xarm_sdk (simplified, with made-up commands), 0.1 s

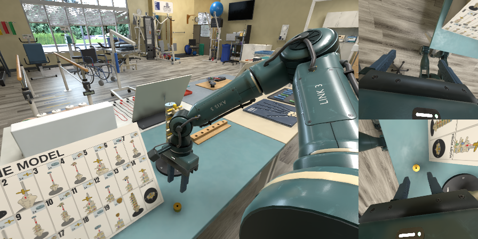R 391 -301 118, -1 11 -99, 100 9 0, 45. L 361 298 380, 0 0 -100, 0 -100 0, 110. Base. Head -41 28. Camera 98 -60 543, 67 -58 -46, -65 -76 0
right.set_servo_cartesian([390.8, -301.1, 117.6, -180.0, -6.4, 95.3])
right.set_gripper_position(351)
left.set_servo_cartesian([361.0, 298.4, 380.1, -180.0, 0.0, 0.0])
left.set_gripper_position(850)
base.move(0.0, 0.0, 0.0)
head.move(-40.7, 27.6)

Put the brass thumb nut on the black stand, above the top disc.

right.set_servo_cartesian([386.2, -297.4, 79.8, -180.1, -2.4, 103.9])
left.set_servo_cartesian([361.1, 298.5, 380.0, -180.0, 0.0, 0.0])
head.move(-40.8, 27.7)
